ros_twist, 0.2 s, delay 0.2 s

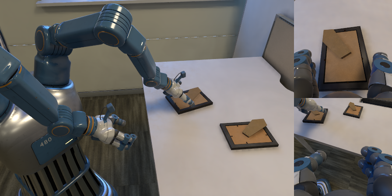R 437 126 144, 40 75 -53, 88 -47 0, 66, tips 0 -45 116, 15 44 118, -15 43 118. L 425 532 64, 33 69 -64, 87 -49 -8, 115, tips 0 71 116, 15 -71 117, -15 -71 117. Camera 844 -246 712, -50 61 -61, 77 63 -1

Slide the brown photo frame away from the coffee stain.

right_twist: {linear: {x: 0.001, y: -0.001, z: 0.003}, angular: {x: 0.00, y: 0.00, z: 0.00}}
right_gripper: {position: 0.066}
right_thumb: {thumb_x: 0.000, thumb_y: 0.000, thumb_z: 0.000}
right_index: {index_x: 0.000, index_y: 0.000, index_z: 0.000}
right_middle: {middle_x: 0.000, middle_y: 0.000, middle_z: 0.000}
left_twist: {linear: {x: 0.002, y: -0.001, z: -0.002}, angular: {x: 0.00, y: 0.00, z: 0.00}}
left_gripper: {position: 0.115}
left_thumb: {thumb_x: 0.000, thumb_y: 0.000, thumb_z: 0.000}
left_index: {index_x: 0.000, index_y: 0.000, index_z: 0.000}
left_middle: {middle_x: 0.000, middle_y: 0.000, middle_z: 0.000}
